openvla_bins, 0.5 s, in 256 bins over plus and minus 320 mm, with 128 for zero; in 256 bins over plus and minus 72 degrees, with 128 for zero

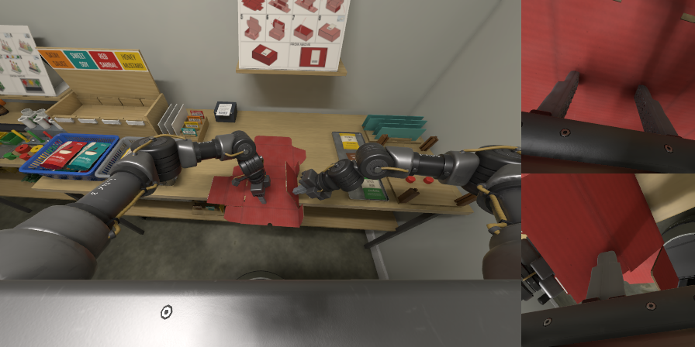R 139 68 671, -51 30 80, 76 60 26, 0. L 16 87 762, 25 58 77, 7 -81 59, 70. Base. Head 0 54. Camera 1534, 0 -59 -81

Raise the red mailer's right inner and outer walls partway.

123 130 131 127 127 122 0 128 128 128 128 128 128 163 128 128 128 128 128
